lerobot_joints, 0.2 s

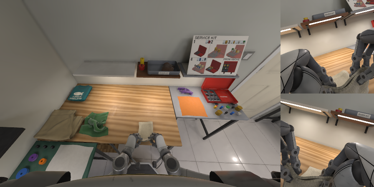R joints -2 41 -75 106 -68 -49 126, 346 -78 92, 38 40 -83, 91 -3 40, 0, tips 17 40 135, 26 54 136, 8 55 137, -11 47 128. L joints -14 25 -60 102 -69 -34 107, 342 0 94, 36 -43 -83, -91 4 -41, 1, tips 16 -36 135, 26 -51 135, 8 -55 137, -11 -51 131. Torso joints 919. Base. Head 0 48. Camera 130 -1 836, 67 0 -74, 0 -100 0
{"right_j1.pos": -2.0, "right_j2.pos": 41.0, "right_j3.pos": -74.6, "right_j4.pos": 105.9, "right_j5.pos": -67.9, "right_j6.pos": -49.4, "right_j7.pos": 125.7, "right_grip.pos": 0, "right_thumb_x.pos": 16.7, "right_thumb_y.pos": 39.6, "right_thumb_z.pos": 134.9, "right_index_x.pos": 26.1, "right_index_y.pos": 54.0, "right_index_z.pos": 135.7, "right_middle_x.pos": 7.8, "right_middle_y.pos": 55.5, "right_middle_z.pos": 136.7, "right_ring_x.pos": -11.3, "right_ring_y.pos": 47.5, "right_ring_z.pos": 128.4, "left_j1.pos": -14.2, "left_j2.pos": 25.0, "left_j3.pos": -60.2, "left_j4.pos": 102.5, "left_j5.pos": -69.4, "left_j6.pos": -34.1, "left_j7.pos": 106.7, "left_grip.pos": 1, "left_thumb_x.pos": 16.1, "left_thumb_y.pos": -36.4, "left_thumb_z.pos": 135.1, "left_index_x.pos": 25.8, "left_index_y.pos": -51.3, "left_index_z.pos": 134.8, "left_middle_x.pos": 7.8, "left_middle_y.pos": -55.5, "left_middle_z.pos": 137.1, "left_ring_x.pos": -11.2, "left_ring_y.pos": -51.3, "left_ring_z.pos": 131.2, "t1.pos": 919.3, "forward.pos": 0.0, "left.pos": 0.0, "turn_left.pos": 0.0, "pan.pos": -0.1, "tilt.pos": 48.1}

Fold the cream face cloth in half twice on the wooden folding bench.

{"right_j1.pos": -0.8, "right_j2.pos": 41.6, "right_j3.pos": -74.5, "right_j4.pos": 109.4, "right_j5.pos": -59.8, "right_j6.pos": -49.6, "right_j7.pos": 120.2, "right_grip.pos": 0, "right_thumb_x.pos": 23.6, "right_thumb_y.pos": 85.2, "right_thumb_z.pos": 109.6, "right_index_x.pos": 17.1, "right_index_y.pos": 28.3, "right_index_z.pos": 121.8, "right_middle_x.pos": 4.9, "right_middle_y.pos": 38.4, "right_middle_z.pos": 127.5, "right_ring_x.pos": -11.3, "right_ring_y.pos": 46.8, "right_ring_z.pos": 128.1, "left_j1.pos": -13.2, "left_j2.pos": 24.4, "left_j3.pos": -60.8, "left_j4.pos": 105.8, "left_j5.pos": -58.4, "left_j6.pos": -37.1, "left_j7.pos": 97.5, "left_grip.pos": 0, "left_thumb_x.pos": 23.1, "left_thumb_y.pos": -84.4, "left_thumb_z.pos": 109.1, "left_index_x.pos": 17.0, "left_index_y.pos": -27.8, "left_index_z.pos": 122.0, "left_middle_x.pos": 4.7, "left_middle_y.pos": -38.4, "left_middle_z.pos": 127.7, "left_ring_x.pos": -11.2, "left_ring_y.pos": -51.9, "left_ring_z.pos": 131.3, "t1.pos": 920.0, "forward.pos": 0.0, "left.pos": 0.0, "turn_left.pos": 0.0, "pan.pos": 0.0, "tilt.pos": 48.0}
